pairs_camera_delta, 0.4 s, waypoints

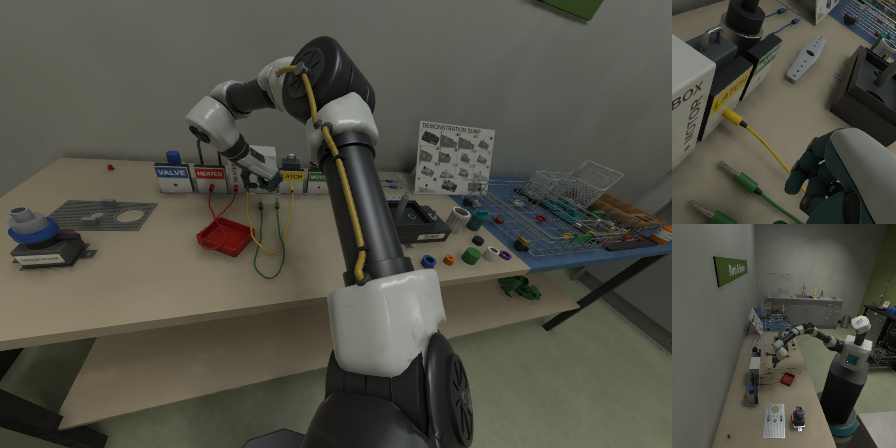R -214 -101 655, -23 66 72, 92 -8 38, 12, tips 17 28 106, 17 67 108, 6 44 74, -10 40 66, -21 39 59. Base. Head -67 34. Camera 448, 17 -77 -61

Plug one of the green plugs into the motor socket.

position x=-7 y=+10 z=+17 rotation rx=-0.2 ry=+0.8 rz=+0.5 grip=-1 thumb thumb_x=-1 thumb_y=+0 thumb_z=+0 index index_x=+0 index_y=+0 index_z=-1 middle middle_x=+0 middle_y=+0 middle_z=+0 ring ring_x=+0 ring_y=+0 ring_z=+0 little little_x=+0 little_y=+0 little_z=+0 | base forward=+0 left=+0 turn_left=+0.0
